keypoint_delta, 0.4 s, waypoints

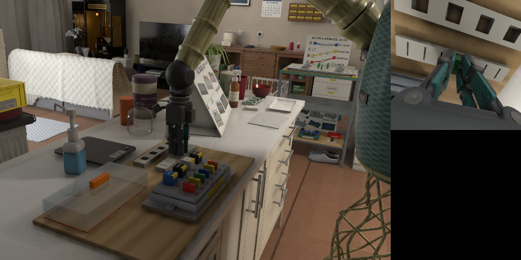R -36 421 1053, 0 100 0, 42 0 91, 14. Base. Camera 472, 1 32 95, 100 -4 0

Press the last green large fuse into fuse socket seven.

R499500500506500512494501487 B500500500
